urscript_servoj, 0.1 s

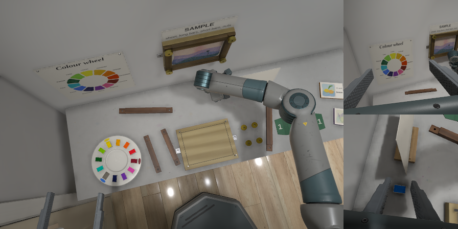R joints 81 35 -99 73 -110 100 148, 668 -409 844, -16 -48 -86, -95 32 0, 46. L joints 151 -8 136 139 111 94 -147, 565 264 1270, 81 -55 -21, -55 -83 6, 128. Torso joints 716. Base. Camera 465 19 2000, 20 -13 -97, -54 -84 0
servoj([1.4076, 0.6143, -1.7342, 1.2709, -1.9115, 1.7375, 2.5873]) # right
rq_move(164) # right
servoj([2.6299, -0.1346, 2.3669, 2.4280, 1.9362, 1.6473, -2.5602]) # left
rq_move(0) # left
set_torso([0.716])
set_base([0.000, 0.000, 0.0000])

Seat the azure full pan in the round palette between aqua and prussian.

servoj([1.4002, 0.6107, -1.7356, 1.2631, -1.9150, 1.7297, 2.5868]) # right
set_base([0.000, 0.000, 0.0001])
